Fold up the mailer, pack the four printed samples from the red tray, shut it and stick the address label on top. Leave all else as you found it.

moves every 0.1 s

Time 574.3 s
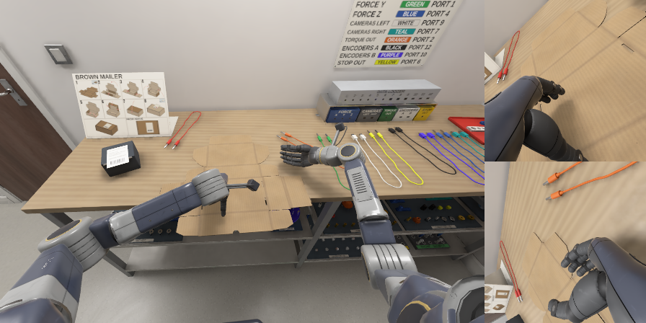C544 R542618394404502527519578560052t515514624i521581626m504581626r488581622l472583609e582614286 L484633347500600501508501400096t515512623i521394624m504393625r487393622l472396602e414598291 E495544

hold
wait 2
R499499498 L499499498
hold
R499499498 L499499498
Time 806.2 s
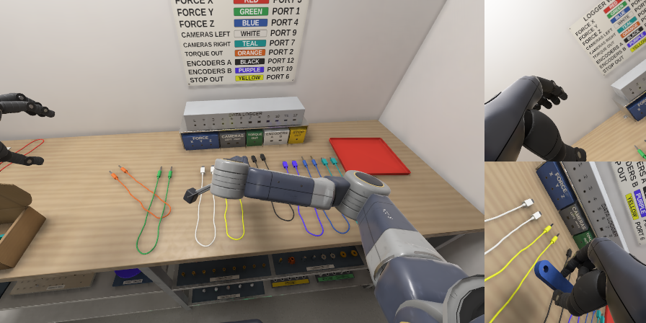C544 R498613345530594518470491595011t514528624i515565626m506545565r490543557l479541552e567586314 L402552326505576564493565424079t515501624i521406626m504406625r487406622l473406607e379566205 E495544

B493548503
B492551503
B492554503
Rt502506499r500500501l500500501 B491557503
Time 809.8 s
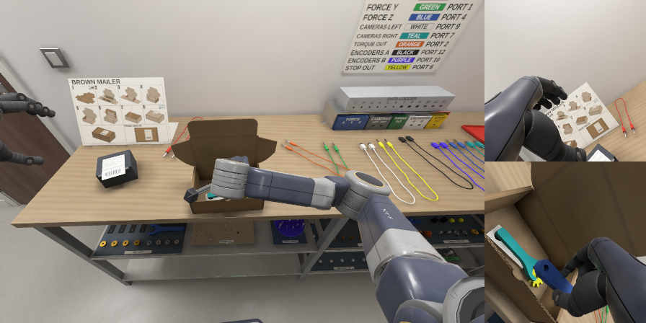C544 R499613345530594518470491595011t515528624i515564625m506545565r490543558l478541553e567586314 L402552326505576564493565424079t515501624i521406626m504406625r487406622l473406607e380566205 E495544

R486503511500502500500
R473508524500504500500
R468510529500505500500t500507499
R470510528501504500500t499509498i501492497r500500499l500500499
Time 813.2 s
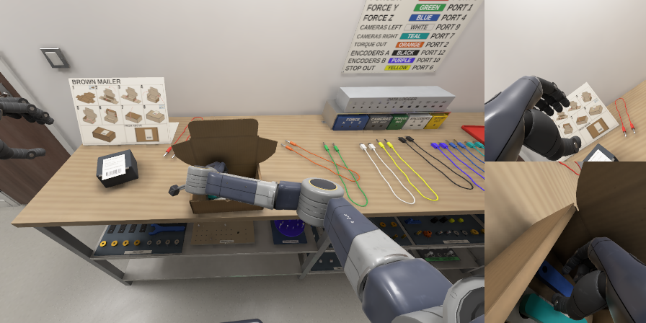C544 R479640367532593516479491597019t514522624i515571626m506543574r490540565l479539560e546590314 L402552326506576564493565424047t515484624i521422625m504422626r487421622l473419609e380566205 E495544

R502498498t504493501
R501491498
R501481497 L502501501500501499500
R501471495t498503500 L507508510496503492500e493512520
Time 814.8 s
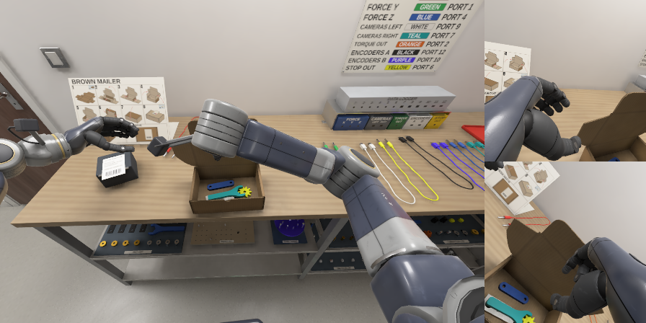C544 R482576348501596529472473592020t515522625i515572626m506543574r491540566l479539560e557572320 L424580358582552523511526404047t515484624i521422625m504422626r487421622l473419609e380589249 E495544

R484460523504494511500 L516522525492506481500
R490476516503497507500 L517522526491505481500
R498492505 L516521524492505482500
L511513513495503489500
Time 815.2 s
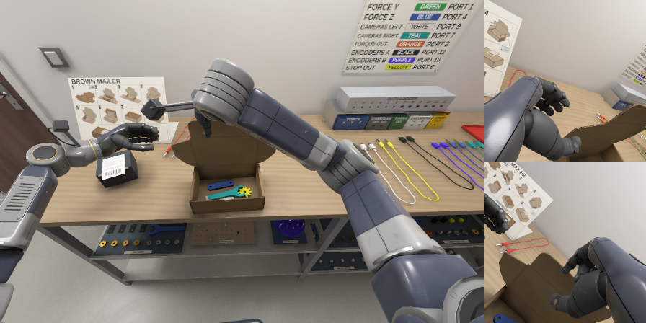C544 R477565354490594532470466589020t515522625i515572626m506543574r491540566l479539560e556569320 L430588368594531511508512401047t515484624i521422625m504422626r487421622l473419609e389596262 E495544

hold
hold
L500498498
hold
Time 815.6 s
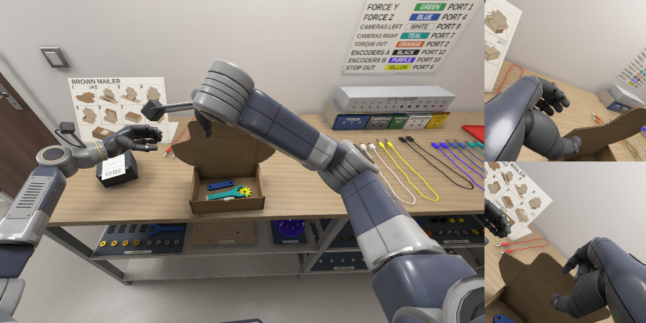C544 R477565354489594532470466589020t515522625i515572626m506543574r491540566l479539560e556569320 L432590370596526509507508401047t515484624i521422625m504422626r487421622l473419609e389597264 E495544

hold
R502500500 L502499501
R502500500 L503499501
hold
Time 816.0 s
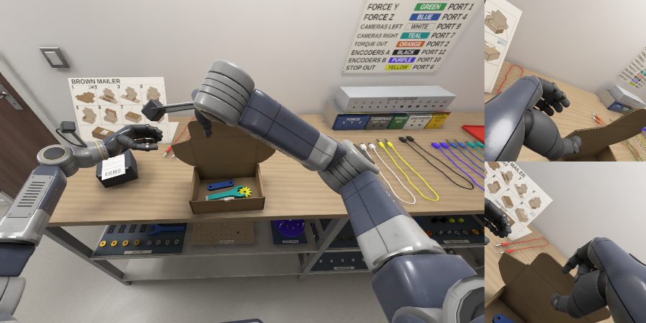C544 R477565355489594532470466589020t515522625i515572626m506543574r491540566l479539560e556569320 L432590371596526509507508401047t515484624i521422625m504422626r487421622l473419609e390597264 E495544

R502500499
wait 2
Ri500501500
Rt500494500i501508501m499501505r499499503
Rt500483501i501516501m498506527r500497518l501498510
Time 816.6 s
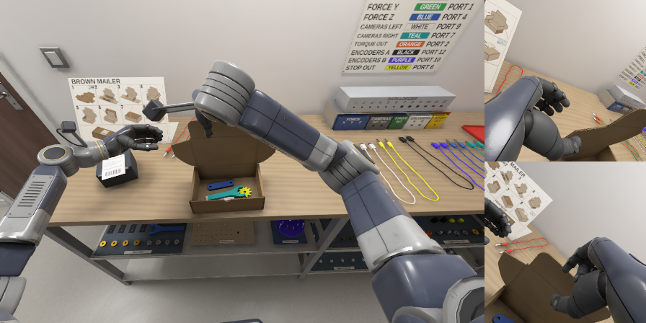C544 R477566355489594532470466589026t515519625i515576626m506543577r490539568l479539560e556570320 L432590371596526509507508401047t515484624i521422625m504422626r487421622l473419609e390597264 E495544

Rt500472500i502527500m497531547r497520547l499505533
Rt500473498i505523498m497553542r496555552l495534547
Rt500482497i505516498m499555523r496565534l491562532
Ri504507498r500541510l493557509
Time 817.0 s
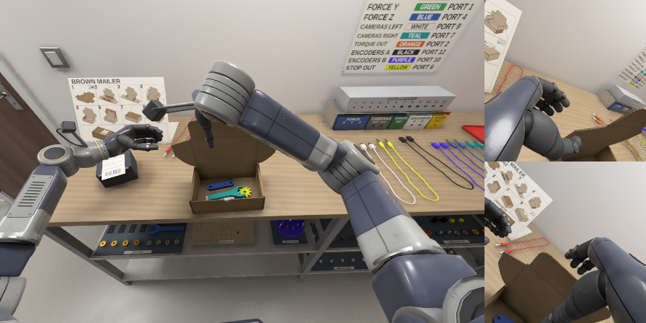C544 R477566355489594532470466589095t515489624i520602625m503598626r486594624l472584610e556570320 L432590371596526509507508401047t515484624i521422625m504422626r487421622l473419609e390597264 E495544

Rm501515499r501517498l497531495
Rm501505499r501509498l501510495
R501500501t500501501i500499501m501500500r500505499l501504498 L506500499t500495500i500505500m500506500r500505500l500504500
R501503508500499500500m500499500 L517503500501500500500e502502501
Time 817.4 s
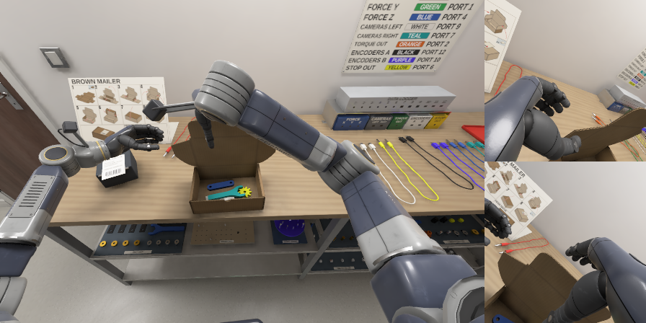C544 R477566356489594532470466589096t515488623i521605624m504605625r487605622l472601604e556570320 L434590371596526509507509401042t515482624i521424625m504425626r487423622l473421609e390597264 E495544

R502506513500498501500 L527506500t500495500m500506500r500506500l500504500e504505501
R502507514 L530506501501499500500t500496500i500504500m500506500r500506500l500504500e506507502
R501507512 L530506501t500496500i500504500m500506500r500506500l500504500
R501509507 L530507500t500496500i500504500m500506500r500506500l500504500
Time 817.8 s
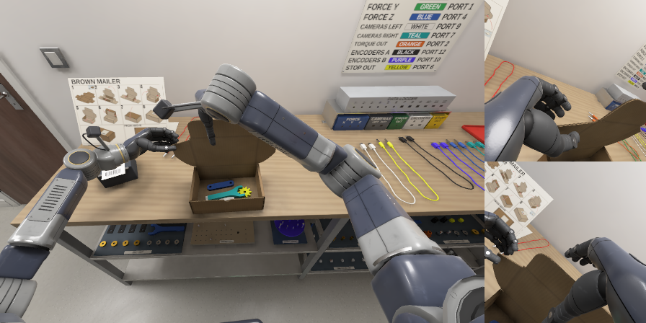C544 R477569362488594532469466589096t515489623i521603625m504605625r487605622l472603603e557572319 L446594372596526510507510401031t515477625i521429625m504433626r487430622l473426609e392600264 E495544

R501511502e505507498 L529507500t500496500i500504500m500506500r500506500l500504500
R501511499e506506498 L528506500501499500500t500495500i500504500m500506500r500506500l500504500
R501511499 L523505499t500495500i500504501m500506500r500506500l500504500
R501512499 L514503499t500495500i500504501m500506500r500506500l500505500
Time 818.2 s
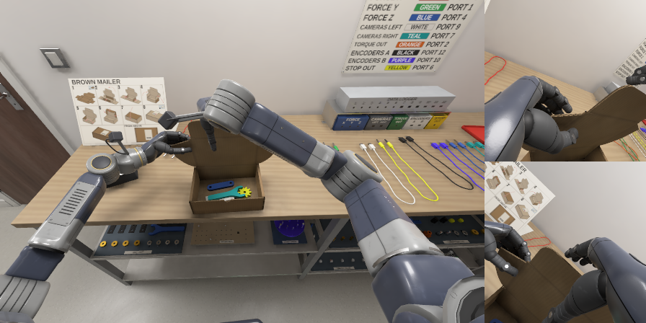C544 R477575362488594532469466589096t515489623i521603625m504605625r487605622l472603603e559575319 L457597372596525511508511401019t515471625i521434626m504440626r487438622l473431609e395603265 E495544

R501511499500499500500 L506500499t500495500i500505500m500506500r500506500l500505500
Lt500495500i500508500m500506500r500506499l500505500
L501499499t500495500i500507500m500506500r500506499l500505500
R501499499 Lt500495500i500507500m500505500r500506500l500505500
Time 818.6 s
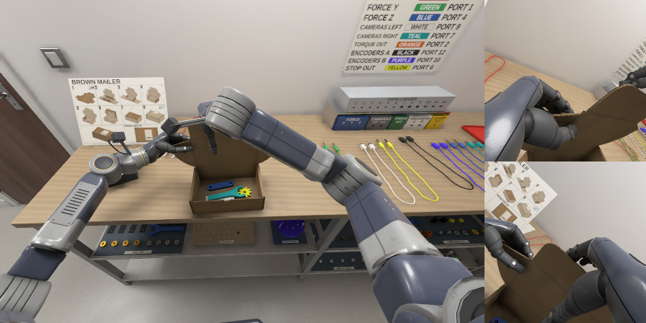C544 R477577362488594532468466588096t515489623i521603625m504605625r487605622l472603603e560577318 L457597372596525511508510401007t515466625i521441626m504446626r487444621l473436609e395603265 E495544

Lt500495500i500508499m500503499r500505500l500505500
Lt500495500i500507499l500505500
R501500497 L501500499t501488496i500506498m500504498r501502499l500511500
R502502492 L501502499t503475489i499511495m500508496r501504498
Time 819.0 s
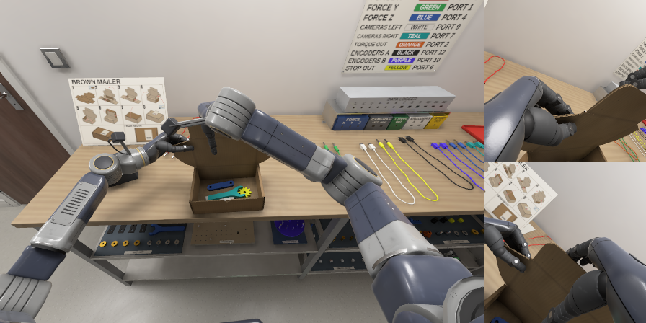C544 R477578362488594532468466588096t515489623i521603625m504605625r487605622l472603603e560578318 L457597372596525511508511401000t515463625i521449625m504448626r487448622l472446610e395603266 E495544

R502504486 L502503499t505464480i498517490m501512493r501506497
R503506481 L501504499l501503499
R503509478 Lt504464481i498517492m500513494r501504498
R503513478e503508497 L500503501i497515493m498512495
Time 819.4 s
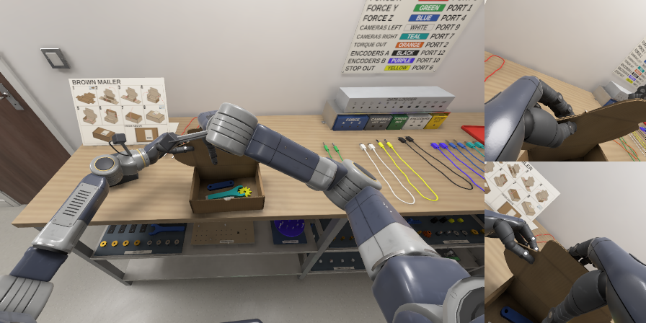C544 R477580354488594533468465588096t515489623i521606624m504605625r487605622l472603603e561581318 L458598372596525511508511401000t516463624i522451624m509450625r488449621l473450609e396604266 E495544

R502516480e504509497
R502521484i500497501e505511496 Lt504463480i498513493
R502524488i500496501e504515494
R502527492e505516493
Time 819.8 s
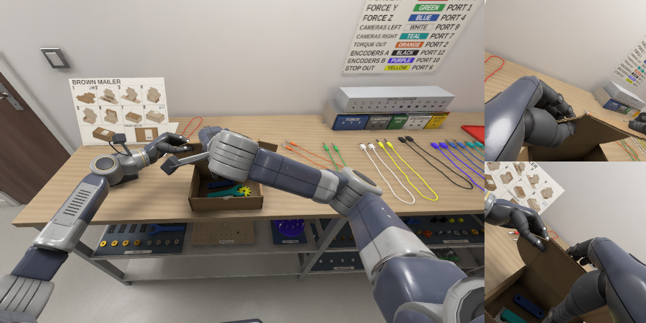C544 R478588348487593534468464588096t515489623i521606624m504606625r487605622l472603603e562585316 L457597373596525511508512401000t515463624i523452624m504450626r488448621l472449610e396604266 E495544

R501529498i500494502
R501529504m500498501
R501526506i499498500
Ri499503499
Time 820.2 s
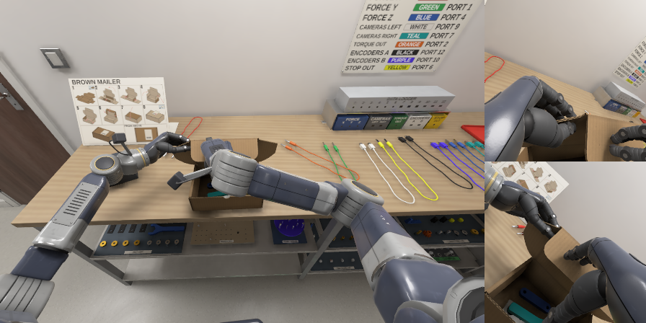C544 R478597348487593534468464588096t515489623i521598626m503609624r487605622l472603603e565591313 L457597373596525511508512401000t515463624i523452624m504449626r488448621l472449610e396604266 E495544

R500508501i500505499m501494502
Ri500506498m500495501
hold
hold
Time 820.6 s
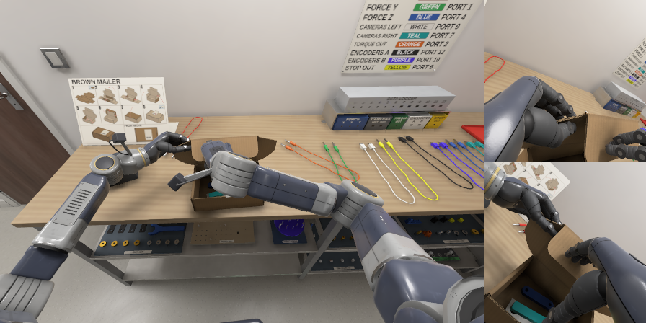C544 R478598348488594533468465588096t515489623i521603625m504602626r487606622l472603603e565592312 L457597373596525511508512401000t516462624i524451624m504449626r488448621l472449609e396604266 E495544

Rm500501500r501499500
hold
R500497500t500508502i500492501m500495500r501494500l500496502 Li496514493m502513493l502502499
R500482498t500514501i500485501m500489500r500488500l500491504
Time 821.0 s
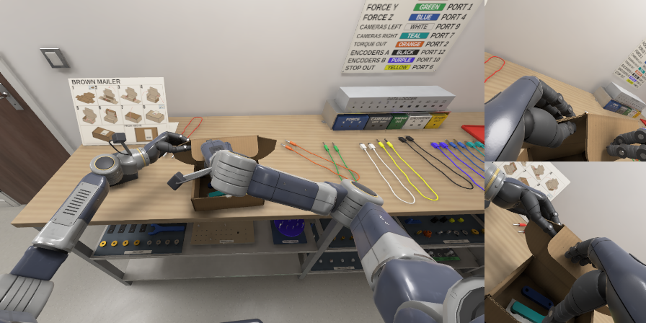C544 R478597348488594532468465588091t515493624i521599626m504600625r488602622l472601604e565591312 L457597373596525511509512401000t515462624i521451624m501449626r488448621l473449609e395604266 E495544

R503470496499501501500m500489500r500488500e496483509
R511468497500502504500i500490500m500488500r500488500l500495502
R523473498500503508500t500506499i500489500m500488500r500488500l501491503
R540481500500506514500t500511500i500490500m500488500r500488500l501488502 Li500514493m504514492l501501499
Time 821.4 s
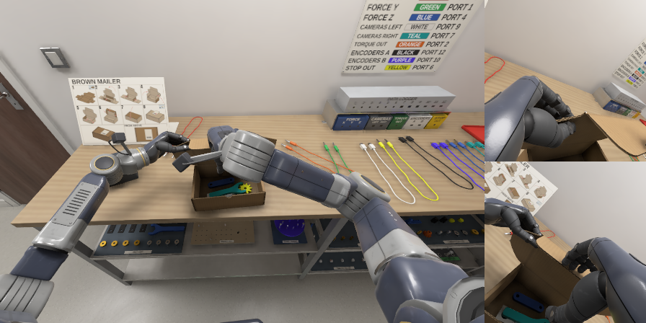C544 R485584347481592533475463589062t515506624i521583626m504584626r488585622l472590608e567587314 L457597373596525511509512401000t515462624i520451624m501449626r488448621l473450609e396604266 E495544

R554488501500508520500t500511500i500497500m500495500r500495500e545530469
R560491501500509522500t500501500i500499500r500495500l500494500e547536458
R559492501500510522500t500510499i500493499m500496499e539539450 Li502513494l500501500
R556493503501510522500t500502500i500498500m500498500e528539445
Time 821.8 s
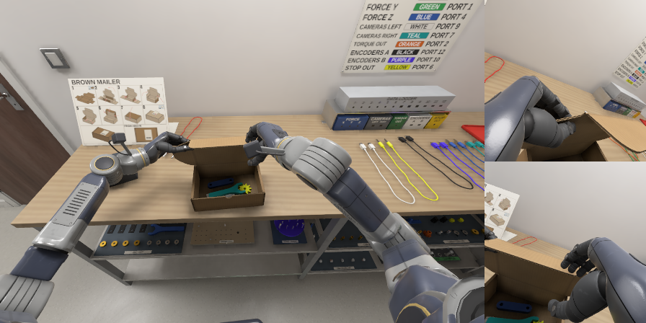C544 R506581348459583537498459591051t515513624i521579626m504580625r488580622l473582609e585603297 L457597373596525511508512401000t515462624i517451624m503449626r488448621l473449609e395604266 E495544

R553495506501509522500t501512498i500495499m500496499
R549500512500509522500t500498500i500502500m500501500
R544504519500509522500
R538509526500510522500
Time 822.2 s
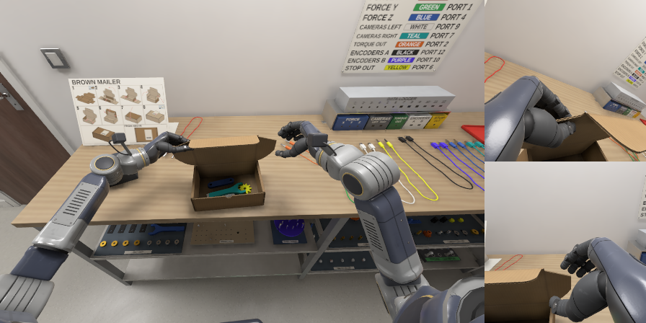C544 R530580355437563546527463589046t515517624i521577625m504578625r488579622l473582609e587618273 L457597373596525511508512401000t515462624i517451624m503449626r488448621l472449609e395604266 E495544

R532514532500510522500 Ll499501500
R527518538500510522500e484513483
R523520542500510522500
R521521543501510521500
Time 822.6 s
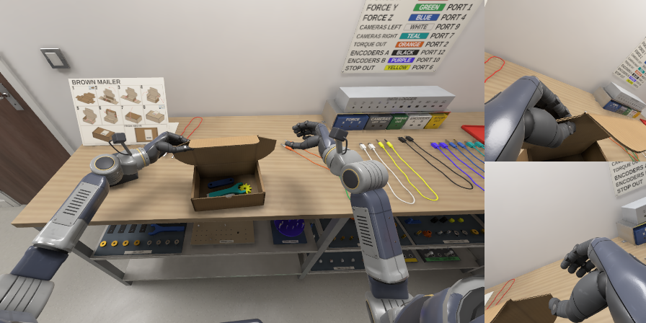C544 R540586371428543554548475584047t515516624i521578625m504579625r488579622l473581609e580625265 L457597373596525511508512401000t515462624i517451624m503449626r488448621l472449610e395604266 E495544

R517521541501509520500 Lr500504498l500502499
R511521535500508518500
R502521528500507515500
R490520518501505510500
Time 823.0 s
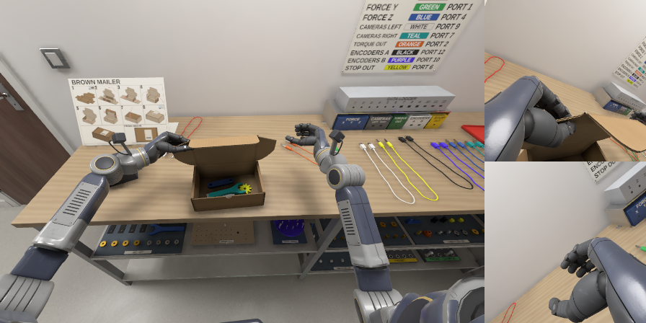C544 R545595387426522563563490577048t515516624i521578625m504579625r488579622l473581609e575626267 L457597373596525511508512401000t515462624i517451624m503449626r487448621l471450609e395604266 E495544

R484517509500502505500 Lt504464480i502514493r501503499l499501500
R489509503500501502500
hold
Lt503464480i498512494l499502500
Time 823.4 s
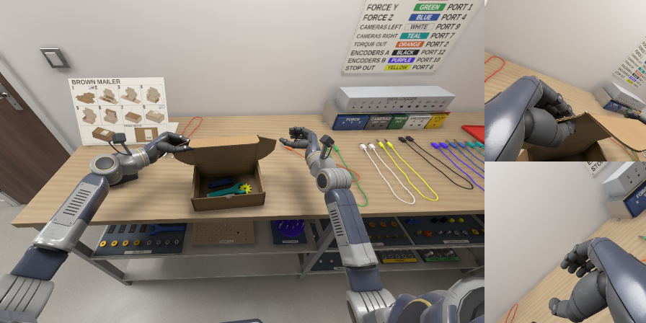C544 R541599390426518565565492576048t515516624i521578625m504579625r488579622l473581609e572627266 L457597373596525511508512401000t516462624i522451624m503449626r487448621l472450609e396604266 E495544

hold
hold
Li502514493m502515491l500502499
R498499499
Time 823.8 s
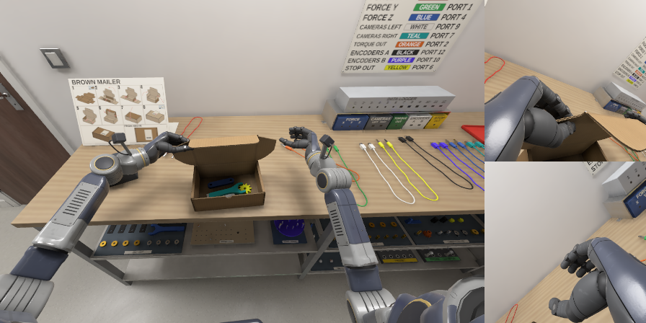C544 R541599390426518565565492576048t515516624i521578625m504579625r488579622l473581609e572627267 L457597373596525511508512401000t515462624i519450624m503449626r487448621l471450610e395604266 E495544

R498498498 Lt503464481i501513494
Li496508496
hold
hold
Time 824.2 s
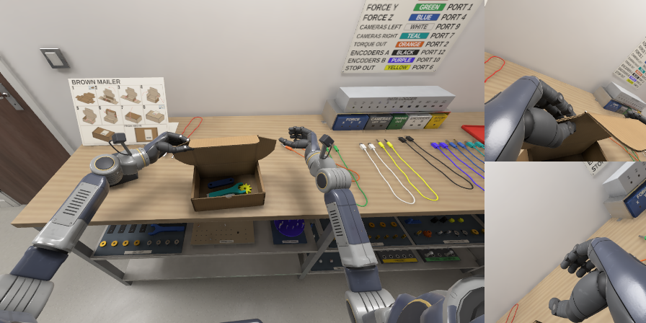C544 R541599389426518565565492576048t515516624i521578625m504579625r488579622l473581609e571628266 L457597373596525511508512401000t516462624i523451624m504449626r487448621l472450609e395604266 E495544

R492500503503499500500 Li496511495
R485501505505498500500
R484501500505499501500
R488501492504502501500 Li500513494l501502499
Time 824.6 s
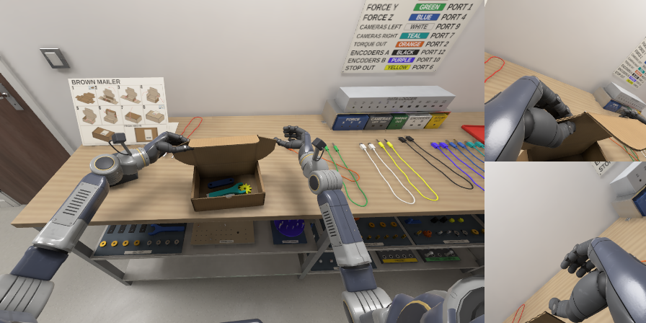C544 R535599390425514565564488576047t515516624i521578625m504579625r488579622l473581609e570628267 L457597373596525511508512401000t515462624i519450624m504449626r487448621l471450609e395604266 E495544

R492502485502507502500
R495504480500511502500
R494505478499513502500t500496500
R493505478499512502500t500493500
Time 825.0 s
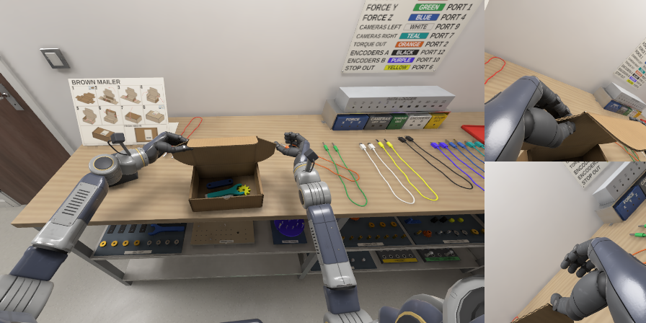C544 R535600382437512577576490564041t515522624i521578625m504579625r488579622l473581609e558632258 L456597373596525512509512401000t515462624i519450624m504449626r487448621l472450609e395604266 E495544

R490505479500510502500t499491501
R488504481500509502500t499489501
R485503484500507501500t499488501
R483501486501505501500t500490500
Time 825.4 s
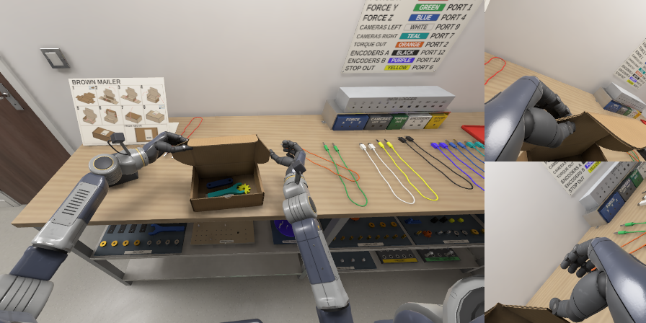C544 R531602375446511583583491555048t514515624i521578625m504579625r488579622l473581609e554633250 L456597373596525512509512401000t515462624i519450624m504449626r487449621l472451609e396604266 E495544

R482500489t501492500 L504504498
R482500492500499500500
R483499496500494499500t502497500
R485499499500490498500t502499500
